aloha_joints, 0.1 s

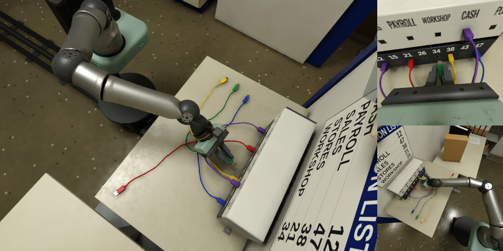R joints 57 70 74 83 73 -33 49, 793 -201 860, 81 -6 -59, -7 -100 1, 15. Torso joints 382. Base. Camera 758 -433 1569, -19 34 -92, 83 55 3
[0.989, 1.222, 1.297, 1.445, 1.273, -0.576, 0.863, 0.14, 0.382, 0.000, 0.000, 0.000]

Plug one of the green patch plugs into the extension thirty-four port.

[0.958, 1.269, 1.286, 1.372, 1.350, -0.522, 0.723, 0.00, 0.382, 0.000, 0.000, 0.000]
